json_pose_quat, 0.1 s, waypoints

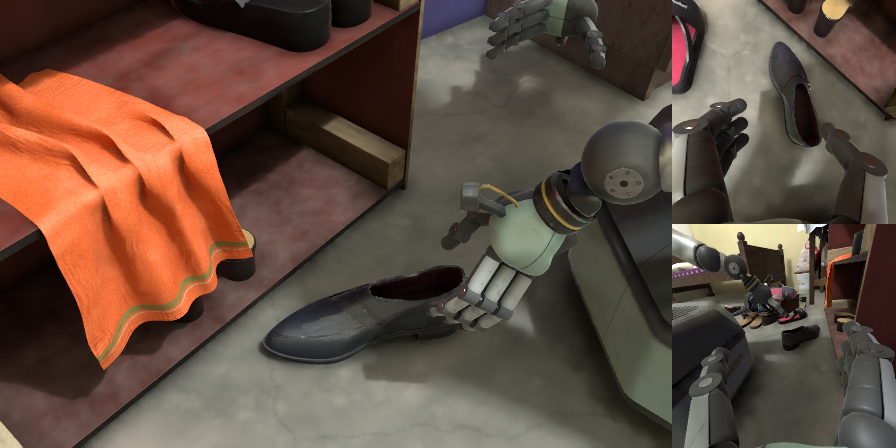R 435 -57 237, -23 97 -7, 97 23 -4, 126, tips 0 -75 145, 23 74 147, 0 74 147, -23 74 147. L 320 325 157, 51 27 -82, 60 -79 11, 85, tips 0 52 145, 23 -50 147, 0 -50 147, -23 -50 147. Camera 76 804 750, 47 -54 -70, -75 -66 0
{"right": {"position": [0.435, -0.057, 0.237], "rotation": [0.543, -0.464, -0.565, -0.413], "gripper": 0.126, "thumb": [0.000, -0.075, 0.145], "index": [0.023, 0.074, 0.147], "middle": [0.000, 0.074, 0.147], "ring": [-0.023, 0.074, 0.147]}, "left": {"position": [0.320, 0.325, 0.157], "rotation": [0.046, -0.899, -0.318, -0.298], "gripper": 0.085, "thumb": [0.000, 0.052, 0.145], "index": [0.023, -0.050, 0.147], "middle": [0.000, -0.050, 0.147], "ring": [-0.023, -0.050, 0.147]}}

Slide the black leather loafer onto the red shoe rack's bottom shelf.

{"right": {"position": [0.435, -0.056, 0.237], "rotation": [0.543, -0.464, -0.566, -0.413]}, "left": {"position": [0.336, 0.307, 0.153], "rotation": [0.072, -0.890, -0.372, -0.255], "thumb": [0.000, 0.053, 0.145], "index": [0.023, -0.051, 0.147], "middle": [0.000, -0.051, 0.147], "ring": [-0.023, -0.051, 0.147]}}
